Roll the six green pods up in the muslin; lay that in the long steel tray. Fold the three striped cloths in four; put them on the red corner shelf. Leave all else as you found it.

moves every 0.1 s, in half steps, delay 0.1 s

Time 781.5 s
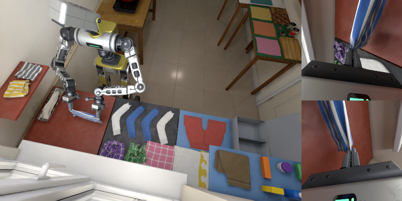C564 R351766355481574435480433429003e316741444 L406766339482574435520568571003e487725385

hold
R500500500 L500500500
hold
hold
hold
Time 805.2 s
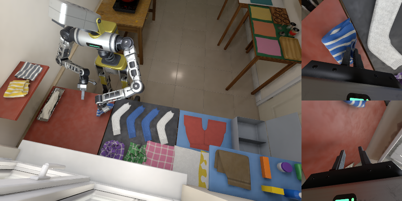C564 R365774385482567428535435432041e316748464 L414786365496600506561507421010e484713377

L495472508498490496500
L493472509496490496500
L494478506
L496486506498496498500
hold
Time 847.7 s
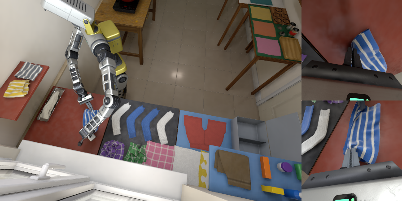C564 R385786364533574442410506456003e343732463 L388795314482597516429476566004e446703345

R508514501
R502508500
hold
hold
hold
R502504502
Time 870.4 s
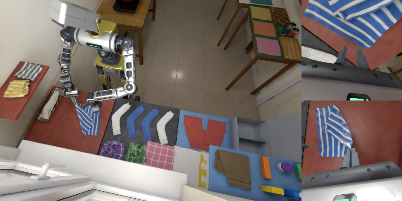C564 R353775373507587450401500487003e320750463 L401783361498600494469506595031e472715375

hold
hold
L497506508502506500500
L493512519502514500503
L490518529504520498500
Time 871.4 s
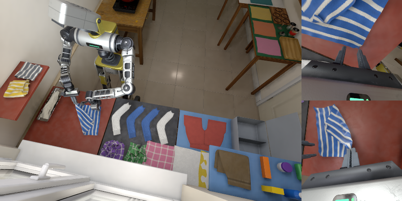C564 R353775374507587450401500487003e320750463 L397789370500600499493501600035e467718377

L493530513502514500500
L496522506500508500500
L498510502
L500502500500502500500
hold
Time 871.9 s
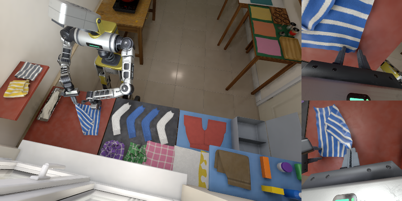C564 R353775373507586450401500487003e320750463 L395796374500600500506500600035e465721378

hold
L500504500
L500510500
L500510500
hold
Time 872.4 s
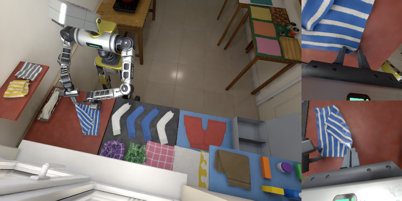C564 R353775373507586450401500487003e320750463 L395797374500600500506500600035e464722378

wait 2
L500502500
L500504500
L500504500500500500497
hold
L500502500500500500495
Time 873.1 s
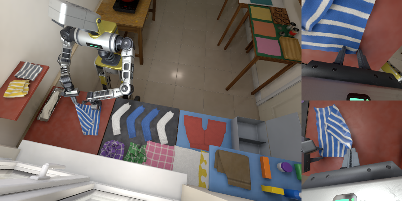C564 R353775374507586450401500487003e320750463 L395798374500600500506500600033e464722379

hold
hold
L500504502
L500504502500500500494
hold
hold
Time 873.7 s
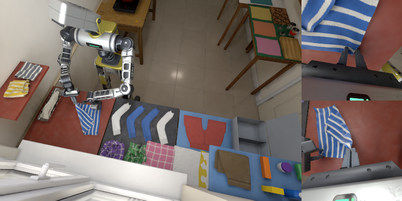C564 R353775374507586450401500487003e320750463 L395798374500600500506500600022e464722379

hold
L502504500500500500496
hold
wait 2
L502504502502500500496
hold
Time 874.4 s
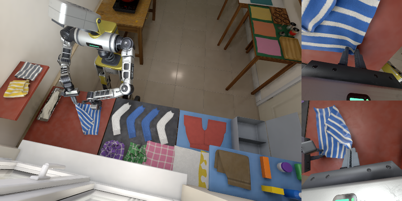C564 R353775374507586450401500487003e320750463 L395798374500600499506501600019e464722379

hold
L500506500
L500506500500500500495
L502504502
L502504502
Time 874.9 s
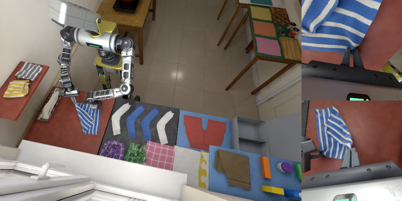C564 R353775374507586450401500487003e320750463 L395798374500600500506500600011e464722379

hold
L502506500502500500497
L502506500502500500506
hold
hold
L502504500500500498497
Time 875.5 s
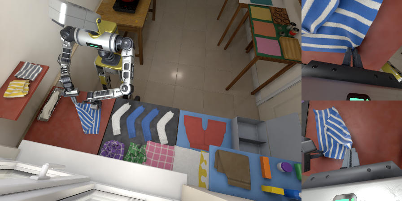C564 R353775374507586450401500487003e320750463 L395798374500600500506500600007e464722379

hold
L500506500500500500504
hold
L502506500500500500495
hold
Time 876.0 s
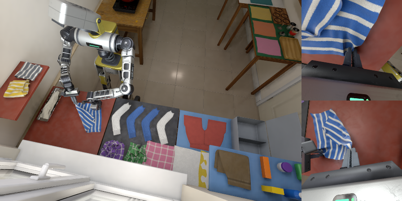C564 R353775374507586450401500487003e320750463 L395798374500600500506500600004e464722379

hold
L502504500
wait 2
R502498500498502500500 L506492498498500500500
R502496500496504500500 L512480493494504500500
R504496502494504498500 L515464487492506503500
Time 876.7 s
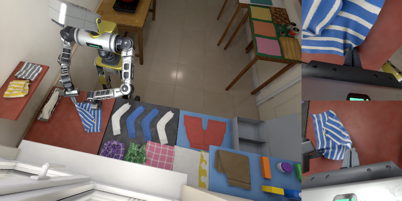C564 R353775373506586449401500488003e320750463 L396797373500600499507501600003e465722379

R506492502492504499500 L517454485490506503500
R506486498492506501500 L519450481488508503500
R506482494490508499500 L518450477486508503500
R503478492488508499500 L516452473484506503500
R501476490488508501500 L514454471484506503500
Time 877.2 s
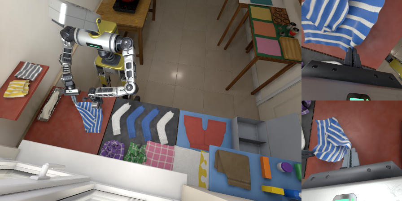C564 R355771373504581442400500494003e322752465 L401784368496599487513513598003e473715376

R503476488488508501500 L514454467484506501500
R503472486486510499500 L513454465482506501500
R503470486486510499500 L511456465482508503500
R501470486488508501500 L512456467482506503500
R501470482488508501500 L509454465482506503500e520466495
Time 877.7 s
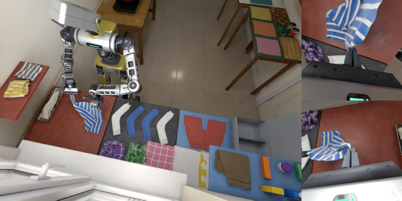C564 R355764369498574432400500502003e325753465 L405771359492596472519529594003e479708374

R500466478488508501500 L505454464484506503500e514468495
R498460472488508501500 L503456462484504503500
R498456468488506501500 L501458462484502503500
R495456464490506501500 L497456462482502503500
R493456464490506501500 L495456462482502503500
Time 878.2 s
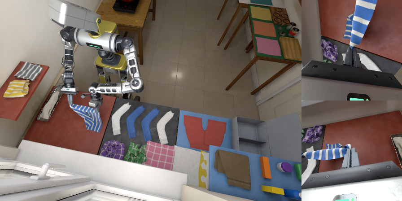C564 R355753362493566425400500509003e328754458 L406759349488590457521544587003e484701373

R493456462490506501500 L495458462484500503500
R493456462490506501500 L495458462484500503500
R495456462490506501500 L495458462484502503500
R493456462490506503500 L495458460484502503500
R493458462490506503500 L495460458486502503500
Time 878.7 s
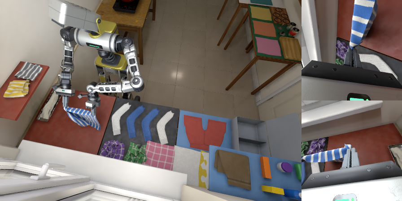C564 R353741351488558420401500515003e331752447 L404747338485582444521558579003e484696373

R493460462490504501500 L493460458488502503500
R493460460490502501500 L493462458490500503500
R491464461492502503500 L491466459492500503500
R494472468494502502500 L494472466492500503500
R496480478496500500500 L496482476
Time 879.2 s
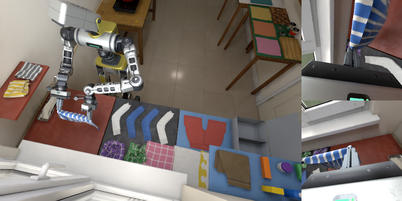C564 R351730341484551416402500518003e333748437 L402737327483576437520565573003e483693372

R499490490496500500500 L499490488
hold
hold
hold
hold
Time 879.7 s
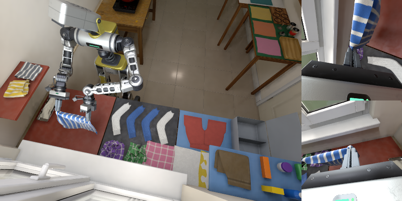C564 R351728339484550415402500518003e333746435 L402735324482575436520566572003e483692372

hold
hold
hold
hold
hold
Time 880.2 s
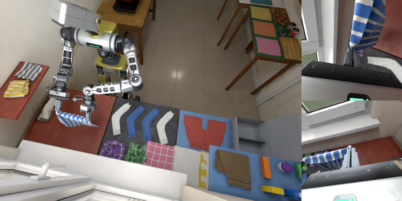C564 R351728339484550415402500518003e333746435 L402735325482575436520566572003e483692372

hold
hold
hold
hold
hold
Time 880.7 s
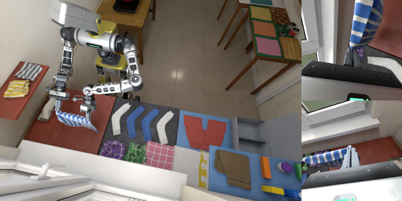C564 R351728339484550415402500518003e333746435 L402735325482575436520566572003e483692372

hold
hold
hold
hold
hold
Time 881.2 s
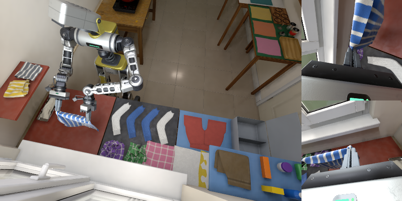C564 R351728339484550415402500518003e333746435 L402735325482575436520566572003e483692372

hold
hold
hold
hold
hold
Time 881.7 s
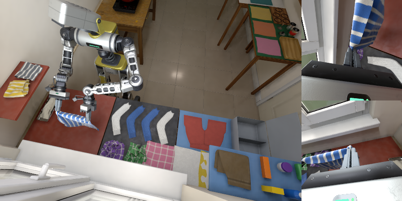C564 R351728339484550415402500518003e333746435 L402735325482575436520566572003e483692372

hold
hold
hold
hold
hold
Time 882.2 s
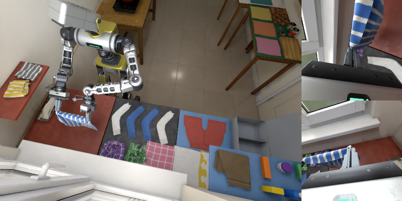C564 R351728339484550415402500518003e333746435 L402735325482575436520566572003e483692372

hold
hold
hold
hold
hold
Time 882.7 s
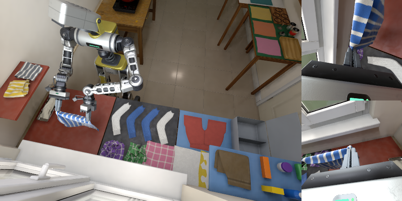C564 R351728339484550415402500518003e333746435 L402735325482575436520566572003e483692372

hold
hold
hold
hold
hold
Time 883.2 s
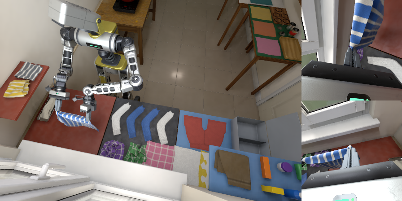C564 R351728339484550415402500518003e333746435 L402735325482575436520566572003e483692372

hold
hold
R498500498 L500500498
R495506492 L497506490498500500500
R495516484502500500500 L493512480e494498498
R495528482 L492522477496500500500
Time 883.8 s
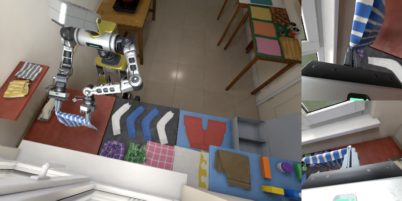C564 R350729337484550415402500518003e333746435 L402736323482574436520567572003e483692372

R495534488504498500500 L493528482
R498538506506498500500 L498534504496502502500
R504536524506498500500 L506534524
R511530537506496500500 L511530535
R511526541506496500500 L511526539
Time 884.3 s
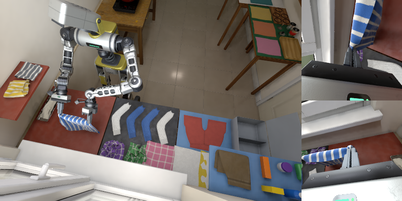C564 R350739339486554417401499516003e333748438 L401744324481572434519569570003e482696372

R509526539506498500500e490510529 L511526539
R509528537506498500500 L511528539
R509528537508496499500 L509528539
R509530539508496499500 L509530537
R511530537508498501500 L509530537498498500500
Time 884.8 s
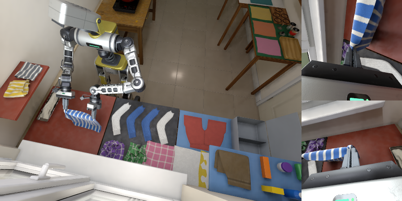C564 R353746350489559420401499513003e330751447 L404751335481572434519569570003e486700374

R511530537508498501500 L509532537
R509530537506496500500 L509530535
R509532537506496500500 L509528535e504510504
R509532537508496499500 L509530537
R509534537508496501500 L509530535
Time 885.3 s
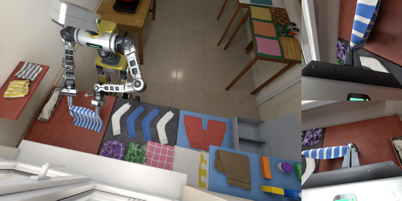C564 R356755360491564424400498510003e329754457 L407760345481572433519570569003e487705375

R509534537506498502500 L508528533498500500500
R509532537506498500500 L508528533
R511532537508496499500 L509530535
R511534537508496499500 L509530535
R509534537508496499500 L509528535
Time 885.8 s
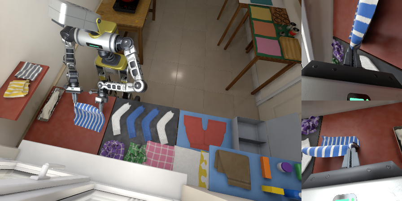C564 R358764371493569428400497506003e328755466 L409768355481571432519570569003e488711377

R509532537506496502500 L508528533498500500500
R509534537506496502500 L508530533
R509534535508498499500 L506530534
R509534535508498499500 L508528531
R509534537506496502500 L508530531
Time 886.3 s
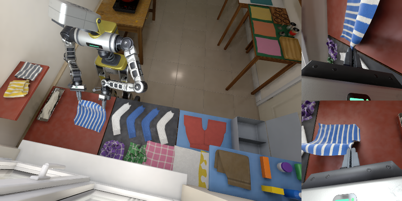C564 R361773381495574433400497503003e327754476 L411776364481571432519571568003e488717380

R509534537506496502500 L508530533498500500500e497518508
R509534537508496501500 L508530533
R509534537508496499500 L508530533
R509534537506496500500e490492525 L508528533
R509534537506496502500 L508528533
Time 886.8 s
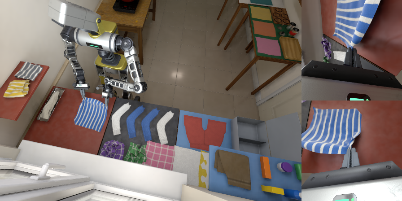C564 R363783392498578438400496499003e327753485 L414784374481570431519571568003e487723383

R509534535508496501500 L508530531498500500500
R508536533508496501500 L508532527
R506538528508496501500 L506534524
R501534516506496500500 L503528512
R500526506506498500500 L500520502
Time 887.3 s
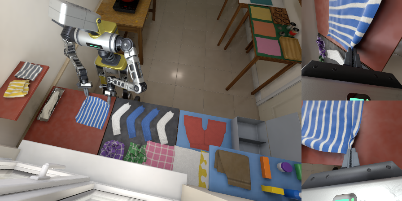C564 R365793400499582443400495495003e325751491 L415793381481569431519572567003e486730387

R498512500 L500512500
R500504500
hold
R500500500
L500500498
R498498500500500500505
hold
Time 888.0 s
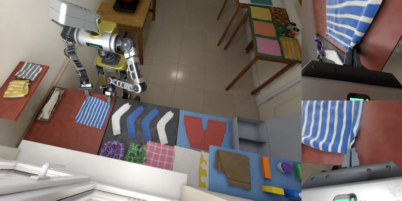C564 R365795401500583445400496494003e325751491 L415795381481570431519572567003e486732388

R500498502500500500512
R500494502
R500488502500500500520
R500476504
R500464502502498502500
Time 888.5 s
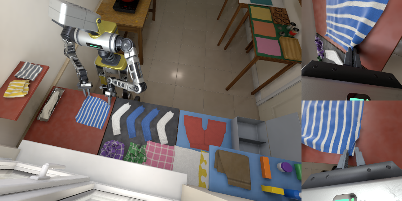C564 R365793401500583444400496494023e325751491 L415795381481570431519572567003e486732388

R499468482510494503500
R495480458516492505503
R494488446518492505500
R496488446518490503500
R496488448516490503500
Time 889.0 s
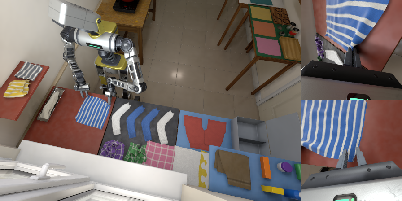C564 R364787392500589455401493487026e325754478 L415795381481570431519572567003e486732388

R494490448516492505503
R494494446518492505500
R496498446518490503500
R496504448518490503500
R496510448518490503500
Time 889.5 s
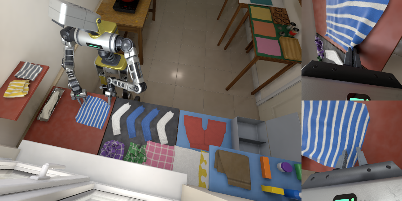C564 R363785378500596471403493477029e329753456 L415795381481570431519572567003e486732388

R496512448516490501500
R496510448516490501500
R496510448518490501500
R496510448518490503500
R496510448516490503500
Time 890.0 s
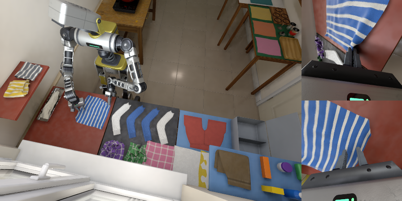C564 R362788363501599488406497467029e334748437 L415795381481570431519572567003e486732388

R496508450516490501500
R495506460512492501500
R496504472508496501500
R499504486
hold
